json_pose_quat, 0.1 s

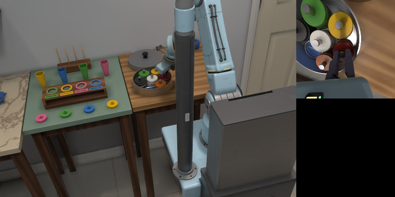R 496 109 923, 29 21 -93, 58 -82 0, 14. Base. Camera -740 396 1798, 77 -12 -63, -21 -97 -8
{"arm": {"position": [0.496, 0.109, 0.923], "rotation": [0.057, -0.936, -0.299, -0.175], "gripper": 0.014}, "base": [0.000, 0.000, 0.000]}

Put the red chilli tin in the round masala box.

{"arm": {"gripper": 0.028}}
